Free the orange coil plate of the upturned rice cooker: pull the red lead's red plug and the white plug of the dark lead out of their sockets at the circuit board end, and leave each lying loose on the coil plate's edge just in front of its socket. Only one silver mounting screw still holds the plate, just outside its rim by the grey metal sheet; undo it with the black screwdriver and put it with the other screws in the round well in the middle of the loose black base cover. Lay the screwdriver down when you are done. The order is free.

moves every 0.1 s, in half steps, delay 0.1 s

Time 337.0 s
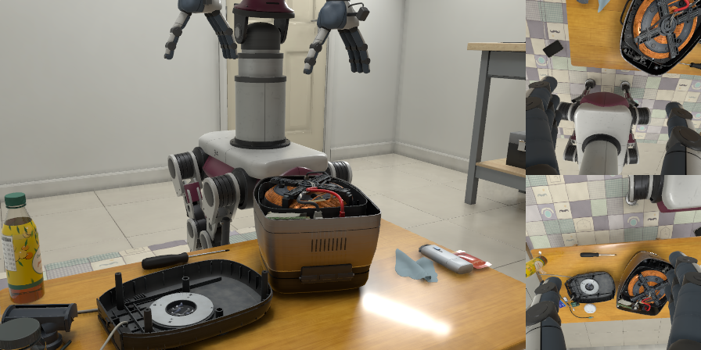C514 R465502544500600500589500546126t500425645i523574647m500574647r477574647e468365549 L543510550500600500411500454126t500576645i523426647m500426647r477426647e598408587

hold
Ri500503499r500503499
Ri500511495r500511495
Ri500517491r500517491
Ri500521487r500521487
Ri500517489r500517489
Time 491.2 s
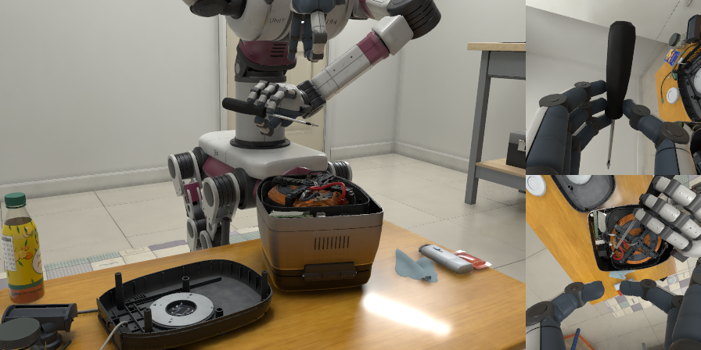C514 R524507486501600501500499600018t500481628i523599632m500517630r477602629e447438504 L499530502452500412493600504015t500518644i523484646m500485646r477494646e588480555

R502526500498558500500 L498498502494500489500e500504502
R500528500498554500500
R500522500500542500500i500502498 L500500500
R500514500500526500500i500505495
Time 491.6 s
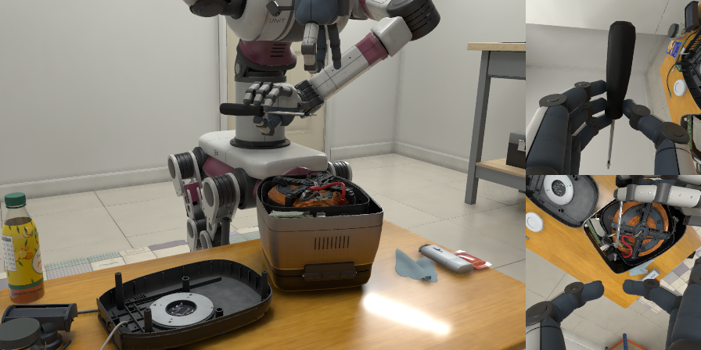C514 R524512486500600500540500591019t500480629i523597634m500518630r477602629e448438504 L498530502452500412500600500015t500518644i523484646m500485646r477494646e588480555

R500506502500512500500
R500500502
hold
hold
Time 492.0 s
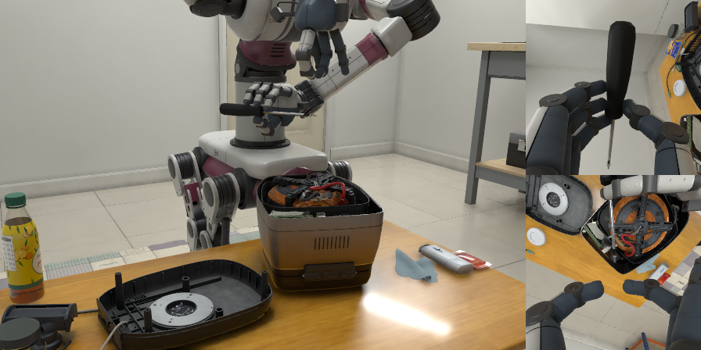C514 R524513486500600500548500588020t500480629i523598633m500518630r477602629e448438504 L498530502452500412500600500015t500518644i523484646m500485646r477494646e588480555

hold
R500510500
R500524502
R502546502
R503558504
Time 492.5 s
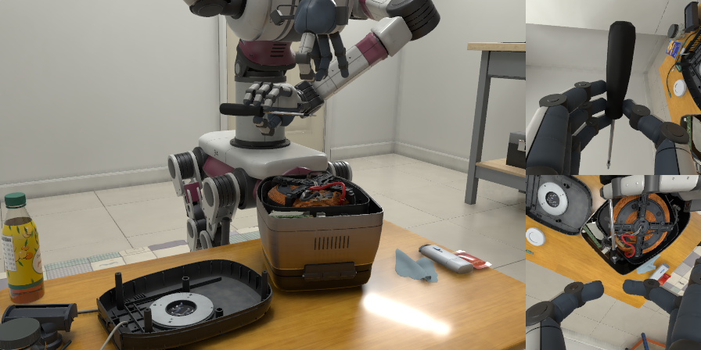C514 R524517486500600500548500588020t500480629i523598633m500518630r477602629e449439503 L498530502452500412500600500015t500518644i523484646m500485646r477494646e588480555

R503554504i500502498
R500540502500500500500e505520493
R500530500e503520493
R500524500i500503498
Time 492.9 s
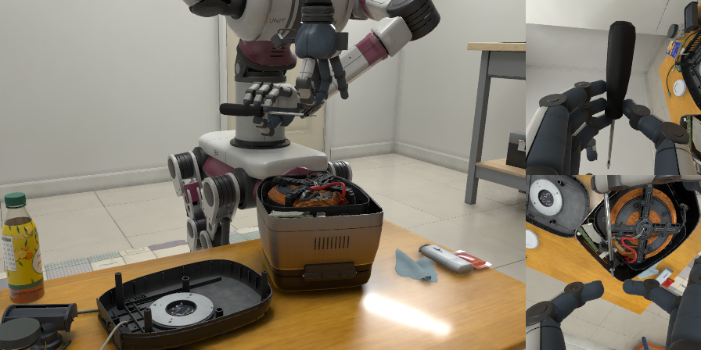C514 R525527487500600500548500588020t500480629i523597634m500518630r477602629e451444502 L498530502452500412500600500015t500518644i523484646m500485646r477494646e588480555

R500520500
R500516500i500504497
R500512500i500505496
hold
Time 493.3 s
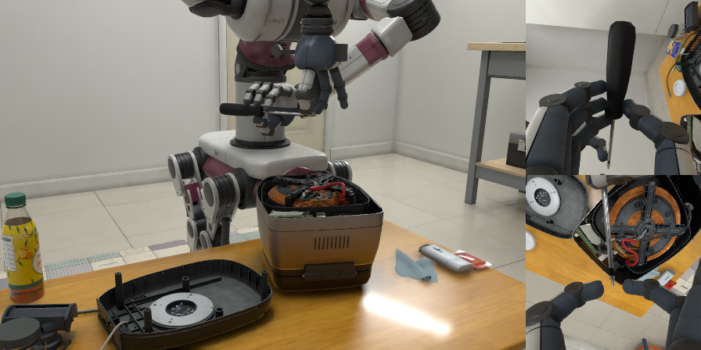C514 R525531486500600500548500588020t500480629i523600632m500518630r477602629e451445501 L498530502452500412500600500015t500518644i523484646m500485646r477494646e588480555

hold
hold
Rt500505500m500496500
Lm500510496r500508497
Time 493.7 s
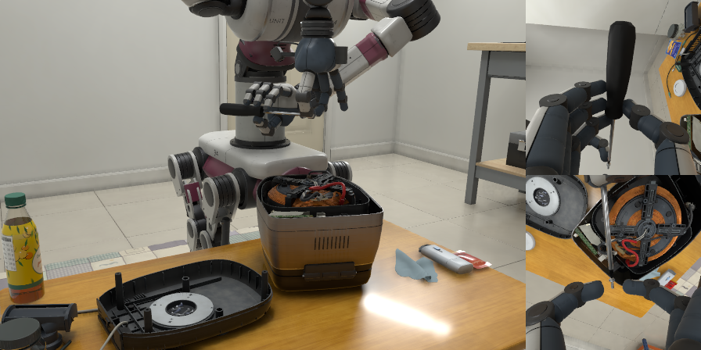C514 R525531487500600500548500588019t500481629i523603629m500517630r477602629e451445501 L498530502452500412500600500015t500518644i523484646m500485646r477494646e588480555

Rm500495500
Rt500504500m500495500
Rm500495500
Rt500503500m500495500
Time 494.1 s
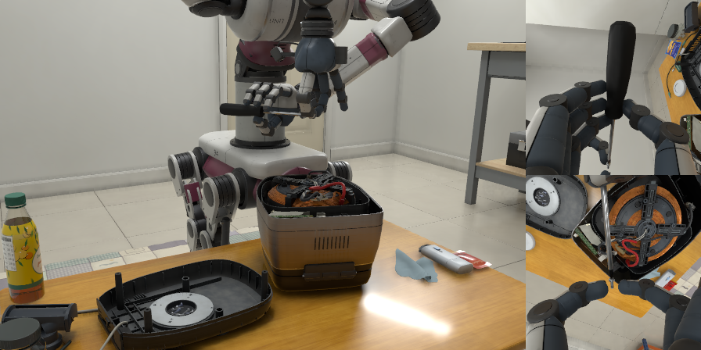C514 R525531487500600500548500588008t500486629i523603629m500511630r477602629e451445501 L498530502452500412500600500015t500518644i523484646m500485645r477494646e588480555

Rt500503500m500495500
Rt500504500m500495500
Rt500504500m500495500
Rt500504500
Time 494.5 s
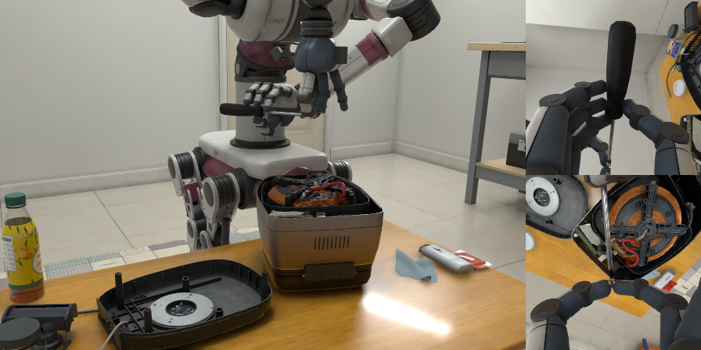C514 R525531486500600500548500588000t500489629i523603629m500507630r477602629e451445501 L498530502452500412500600500015t500518644i523484646m500485645r477494646e588480555

Rt500504500
Rt500500499
Rt500502498i500497502m500495497r500499501
Ri500494505r500496503
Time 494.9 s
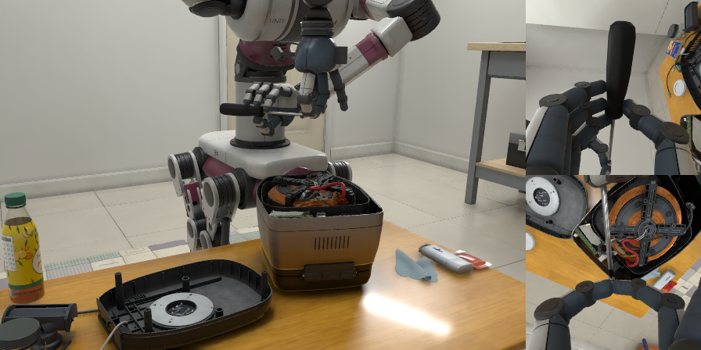C514 R525531487500600500548500588000t500491629i523602630m500505631r477602629e451445501 L498530502452500412500600500015t500518644i523484646m500485645r477494646e588480555

Rt500503498i500494505m500494497r500494505
Ri500494505m500495497r500494505
Ri500494505r500494504
R502500500i500493505r500494504
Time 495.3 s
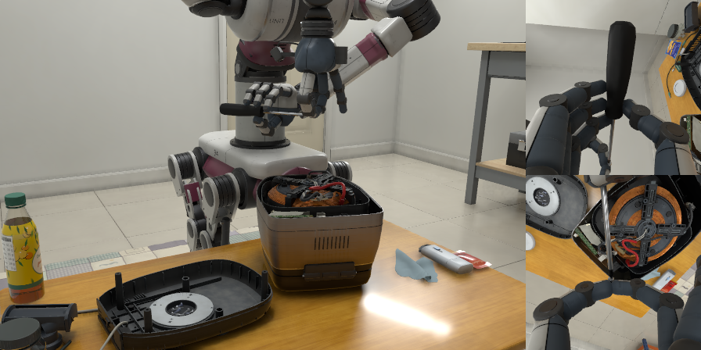C514 R525531487500600500548500588000t500491629i523595636m500504631r477596634e451445501 L498530502452500412500600500015t500518644i523484646m500485645r477494646e588480555

R506500497i500493504r500494504
R511500494
R515498493i500496503r500496503
R515498493i500494503r500496503
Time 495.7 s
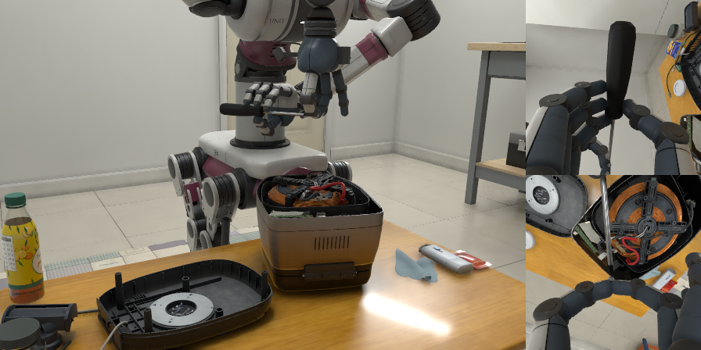C514 R527531486500600500548500588000t500491629i523588640m500504631r477590638e454445501 L498530502452500412500600500015t500518644i523484646m500485645r477494646e588480555

R515498491
R517500491i500499501r500495503
R517500491i500499500r500495503
R513500493
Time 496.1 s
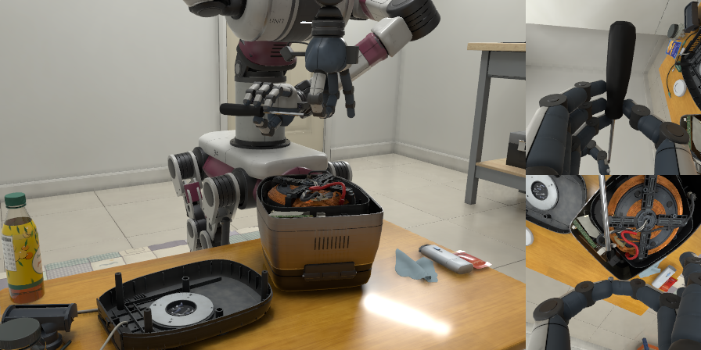C514 R530531484500600500548500588000t500491629i523585642m500504631r477586641e456445500 L498530502452500412500600500015t500518644i523484646m500485645r477494646e588480555

R507498497i500499500
Ri500499500
hold
hold
R502490498
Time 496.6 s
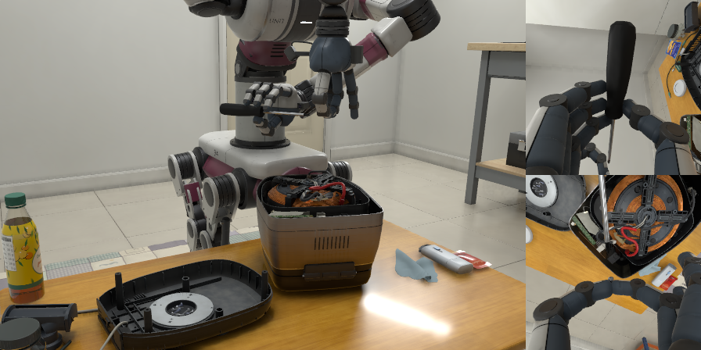C514 R531531483500600500548500588000t500491629i523581643m500504631r477583643e458446500 L498530502452500412500600500015t500518644i523484646m500485645r477494646e588480555

R506476497
R509452494
R506438491500502500500e495480507
R475458478501512494500
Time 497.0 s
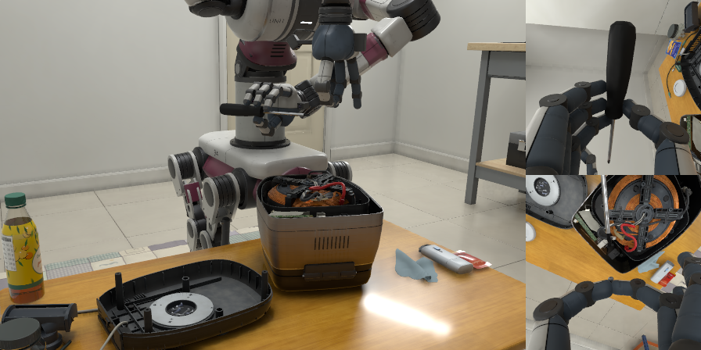C514 R532524482500600500548500588000t500491629i523581643m500504631r477583643e458443501 L498530502452500412500600500015t500518644i523484646m500485645r477494646e588480555

R445488470502520489500
R453504479500516492500 Le524534510
R482502493 L500500500e543564522
Le549578531
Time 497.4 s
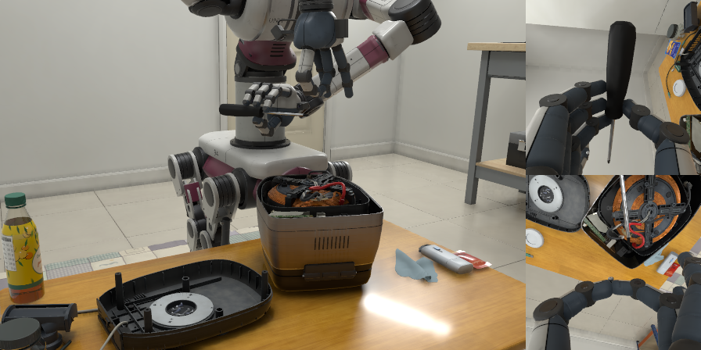C514 R525521478506600500557497582000t500491629i523581643m500504631r477583643e449443502 L498530502452500412500600500015t500518644i523484646m500485645r477494646e590482556

R500500500 L500498500e542578537
Le536580540
R502500500 Le529578543
R474512491501508496500 L507500505502500500500e525552534
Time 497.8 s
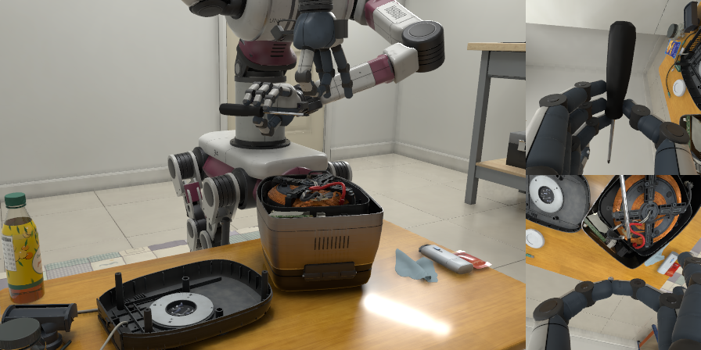C514 R525521478505600500557497582000t500491629i523581643m500504631r477583643e448443502 L498530502452500412500600500015t500518644i523484646m500485645r477494646e600503566

R436530476500520490500 L516500511507500497500e526512517
R410544469501528485500 L535504522514502489500
R408546467501528484500 L554506534523504483500
R410544469499528484500 L570510544531504480500
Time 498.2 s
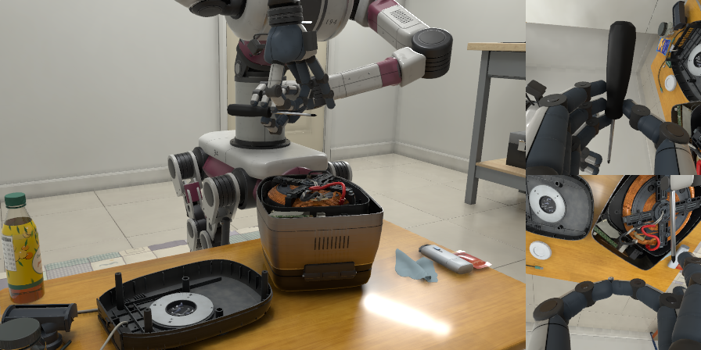C514 R512527472513599499568491573000t500491629i523581643m500504631r477583643e437447504 L504531506452510413505600508015t500518644i523484646m500485645r477494646e605503568

R408544469499528486500e415542537 L579512548536504477500
R408546469499528486500 L583510549538504474500
R410550467499528486500 L583512551538502474500e557396511
R417556469500524488500 L583512549540502474500e548394515
